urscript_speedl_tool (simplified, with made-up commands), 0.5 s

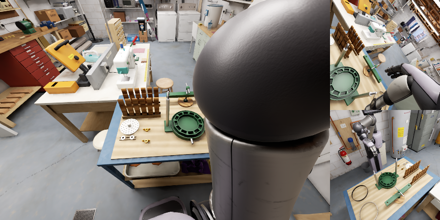R 230 196 376, 0 100 0, -27 0 96, 81, tips 13 -10 103, 18 89 104, 3 90 105, -11 90 102. Base. Head -16 47. Camera 1499, 0 74 68, 100 0 0

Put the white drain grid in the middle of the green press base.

speedl(in_tool([0.001, 0.002, 0.000, 0.00, 0.00, 0.00]), a=5)
rq_move(0)
set_thumb([0.000, 0.000, 0.000])
set_index([0.000, 0.000, 0.000])
set_middle([0.000, 0.000, 0.000])
set_ring([0.000, 0.000, 0.000])
set_base([0.130, -0.013, 0.058])
set_head([0.00, 0.00])
